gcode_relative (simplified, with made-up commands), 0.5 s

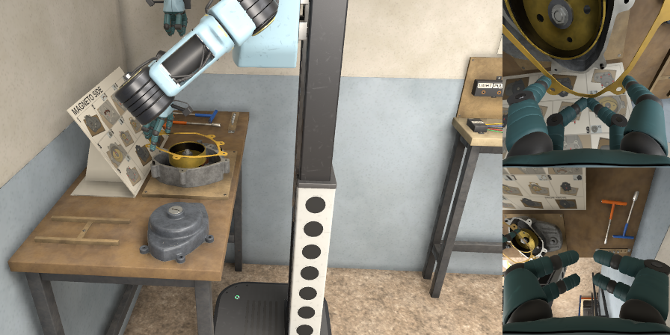R 344 -320 1206, -1 1 -100, 0 -100 -1, 16, tips 19 -16 109, 19 16 109, -19 16 109, -19 -16 109. L 360 2 991, 27 -4 -96, 16 99 0, 96, tips 19 57 132, 19 -55 132, -19 -4 129, -19 7 130. Base. Camera 18 1159 1520, 5 -88 -47, -100 -5 0

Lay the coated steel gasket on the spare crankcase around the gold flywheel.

T1 G91 G1 X-0.3 Y-0.3 Z0.0 A0.0 B0.0 C0.0 S16.3
T2 G91 G1 X4.5 Y-10.6 Z-9.9 A-0.1 B-0.1 C4.0 S80.8
